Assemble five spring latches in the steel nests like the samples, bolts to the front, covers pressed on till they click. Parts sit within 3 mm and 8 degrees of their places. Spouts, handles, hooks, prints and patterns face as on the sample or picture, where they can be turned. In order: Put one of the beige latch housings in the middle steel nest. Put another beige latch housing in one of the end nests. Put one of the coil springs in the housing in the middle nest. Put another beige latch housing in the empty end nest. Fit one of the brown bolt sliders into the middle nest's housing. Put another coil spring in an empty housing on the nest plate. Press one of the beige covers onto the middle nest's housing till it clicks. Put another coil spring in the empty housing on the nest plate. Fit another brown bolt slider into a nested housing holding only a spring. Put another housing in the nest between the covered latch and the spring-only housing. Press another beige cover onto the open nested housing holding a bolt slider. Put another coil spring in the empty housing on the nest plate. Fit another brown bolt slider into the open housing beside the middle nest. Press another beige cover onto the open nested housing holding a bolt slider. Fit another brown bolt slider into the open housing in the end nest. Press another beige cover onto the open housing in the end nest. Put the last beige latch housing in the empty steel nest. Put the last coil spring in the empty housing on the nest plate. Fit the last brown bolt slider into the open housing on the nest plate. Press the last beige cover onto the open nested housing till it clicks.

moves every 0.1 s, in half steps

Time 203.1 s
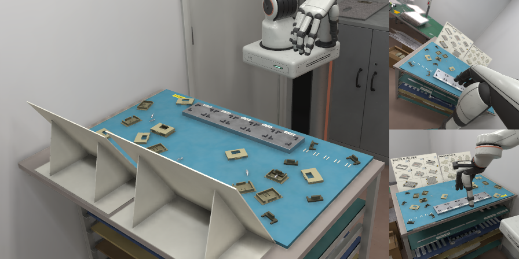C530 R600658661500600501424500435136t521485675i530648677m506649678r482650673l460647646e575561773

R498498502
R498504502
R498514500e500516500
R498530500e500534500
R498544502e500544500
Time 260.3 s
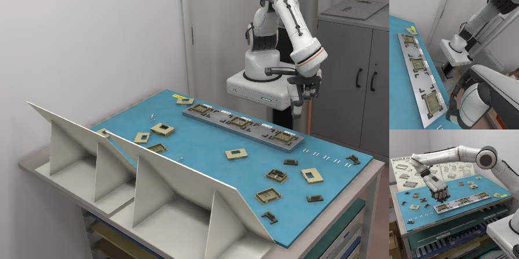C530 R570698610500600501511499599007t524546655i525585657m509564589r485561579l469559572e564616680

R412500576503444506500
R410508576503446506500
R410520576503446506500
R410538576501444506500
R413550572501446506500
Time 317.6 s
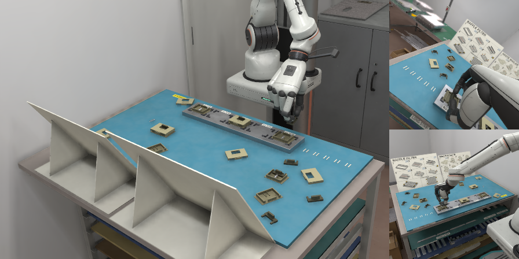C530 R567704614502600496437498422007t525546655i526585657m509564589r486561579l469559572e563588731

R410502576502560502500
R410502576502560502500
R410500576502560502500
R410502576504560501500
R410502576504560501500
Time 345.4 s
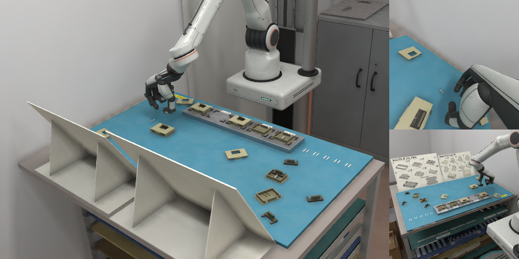C530 R453718666501600501426500567017t524539655i524594657m509561605r486557594l470555585e535596714

R461518499498454502500
R476512500498470502500
R488504500498486502500
hold
R500500502498500502500
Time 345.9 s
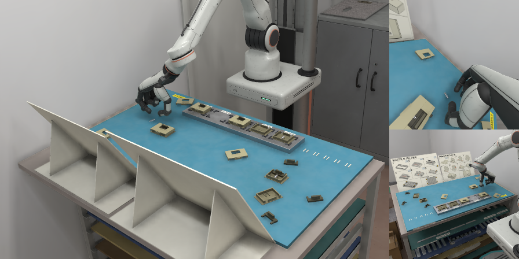C530 R448720666501600500414500552017t524539655i524594657m509561605r486557594l470555585e534596717

hold
hold
R498500498
R493504495500498500500
R490512492500496500500
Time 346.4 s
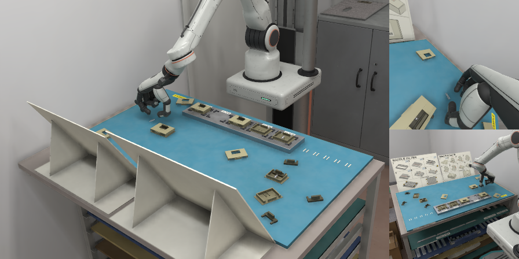C530 R447721665500600500414500551017t524539655i524594657m509561605r486557594l470555585e534596716

R488518488
R490518492
R495514497498498500500t500504500i500497500
R500508500t500506500i500495500
R502504502i501495500
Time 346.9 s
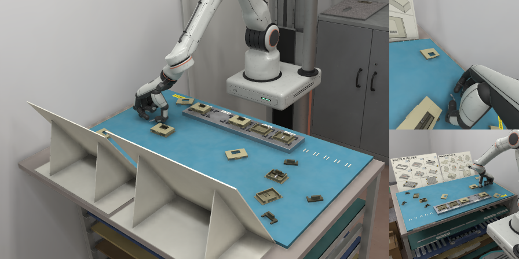C530 R445726663500600500413501549011t524544655i524591657m509561605r486557594l470555585e531598713

R502502502i501495500
R500502502i501495500
Rt500501500i500495500
R502502502t500503500i500495500
R502502502t500504499i500495500
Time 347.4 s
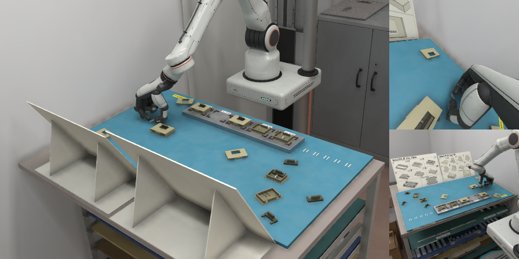C530 R445726663500600499413500549004t524547655i525583656m509561605r486557594l470555585e531598713

Rt500504499i500495500
Rt500504500i500496501
Ri500496500
Rt500504500i500496500
R502502502t500504500i500495501
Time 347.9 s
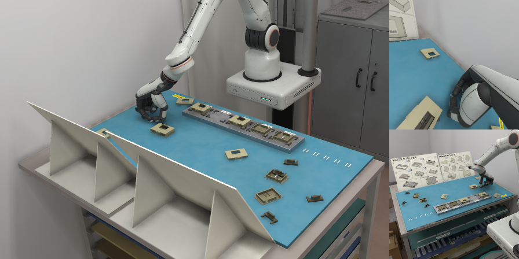C530 R445726663500600499413500549000t524553655i526577656m509561605r486557594l470555585e531598713

Rt500504500i500496501
Rt500500499i500501500
Rt500502498i500499498m500501499r500500499l500500499
Rt501503498i501497498m500500496r500500496l501500496
Rm500500495l501501496
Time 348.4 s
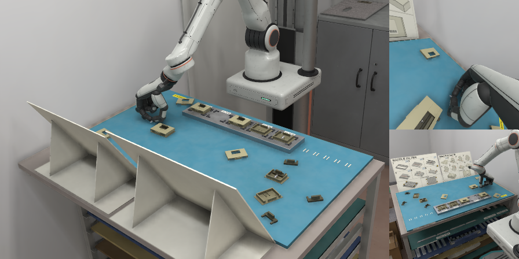C530 R445726663500600499413500549000t524554654i527576656m509562602r486557591l470556582e531598713

Rm500500495r500500496l501501496
Rm500500495r500500496l501501496
R502492502m500500496r500500496
R505484505500502500500m500500496r500501496l500501497
R515478518500508500500m500500496r500501496l500501497
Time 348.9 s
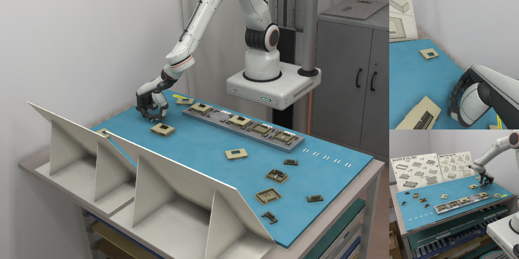C530 R446724664500600499414500550000t525554654i527576656m509562595r486558585l470557576e532598714

R528478534500514500500
R541486550500522500500m500501498r499502498l500501498
R547498559500526500500
R536508547500520500500
R523512527502512498500
